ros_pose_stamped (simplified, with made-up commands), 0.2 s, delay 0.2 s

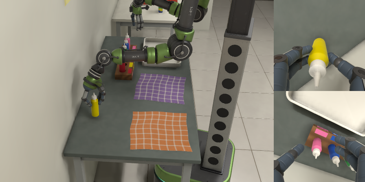R 522 -291 187, 0 0 -100, -72 70 0, 60, tips 0 -39 146, 12 38 147, -12 38 146. L 469 443 97, 0 0 -100, 56 83 0, 27, tips 0 23 145, 12 -21 146, -12 -22 146. Base. Camera -145 1530 1022, 28 -77 -57, -94 -34 0
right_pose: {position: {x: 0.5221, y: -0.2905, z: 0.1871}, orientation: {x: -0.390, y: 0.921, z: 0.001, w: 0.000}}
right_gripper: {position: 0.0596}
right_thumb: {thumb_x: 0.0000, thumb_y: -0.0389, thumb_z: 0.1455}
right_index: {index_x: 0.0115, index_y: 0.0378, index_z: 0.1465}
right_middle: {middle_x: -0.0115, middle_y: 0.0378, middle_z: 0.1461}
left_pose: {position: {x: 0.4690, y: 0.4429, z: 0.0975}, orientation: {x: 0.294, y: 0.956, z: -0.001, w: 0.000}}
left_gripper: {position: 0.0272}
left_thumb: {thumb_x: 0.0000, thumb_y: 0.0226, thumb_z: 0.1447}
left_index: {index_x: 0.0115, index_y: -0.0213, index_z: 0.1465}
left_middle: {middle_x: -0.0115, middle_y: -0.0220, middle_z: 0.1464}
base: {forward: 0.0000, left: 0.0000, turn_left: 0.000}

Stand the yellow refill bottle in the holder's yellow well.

right_pose: {position: {x: 0.5220, y: -0.2908, z: 0.1870}, orientation: {x: -0.390, y: 0.921, z: 0.001, w: 0.001}}
right_gripper: {position: 0.0601}
right_thumb: {thumb_x: 0.0000, thumb_y: -0.0392, thumb_z: 0.1448}
right_index: {index_x: 0.0115, index_y: 0.0384, index_z: 0.1466}
right_middle: {middle_x: -0.0115, middle_y: 0.0372, middle_z: 0.1463}
left_pose: {position: {x: 0.5074, y: 0.3685, z: 0.1434}, orientation: {x: 0.316, y: 0.949, z: -0.013, w: -0.009}}
left_gripper: {position: 0.0123}
left_thumb: {thumb_x: 0.0000, thumb_y: 0.0097, thumb_z: 0.1406}
left_index: {index_x: 0.0115, index_y: -0.0103, index_z: 0.1433}
left_middle: {middle_x: -0.0115, middle_y: -0.0109, middle_z: 0.1433}
base: {forward: -0.0001, left: -0.0001, turn_left: 0.000}
